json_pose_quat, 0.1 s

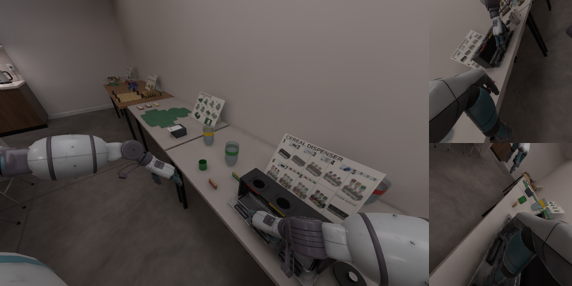R 546 -42 40, 26 -15 -96, 41 91 -3, 104, tips 21 -5 153, 30 120 154, 6 120 155. L 558 438 109, 21 7 -97, -31 95 1, 59, tips 21 -3 153, 21 -112 154, 9 -54 93. Base. Camera 196 35 684, 76 33 -56, 39 -92 0
{"right": {"position": [0.546, -0.042, 0.040], "rotation": [0.142, 0.203, 0.968, -0.046], "gripper": 0.104, "thumb": [0.021, -0.005, 0.153], "index": [0.030, 0.120, 0.154], "middle": [0.006, 0.120, 0.155]}, "left": {"position": [0.558, 0.438, 0.109], "rotation": [0.111, -0.155, 0.981, 0.020], "gripper": 0.059, "thumb": [0.021, -0.003, 0.153], "index": [0.021, -0.112, 0.154], "middle": [0.009, -0.054, 0.093]}, "base": [0.000, 0.000, 0.000]}

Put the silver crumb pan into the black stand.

{"right": {"position": [0.558, -0.050, 0.038], "gripper": 0.103, "thumb": [0.022, -0.004, 0.153], "index": [0.030, 0.119, 0.155], "middle": [0.006, 0.120, 0.154]}, "left": {"position": [0.558, 0.438, 0.110], "thumb": [0.021, -0.004, 0.153], "middle": [0.009, -0.055, 0.092]}}
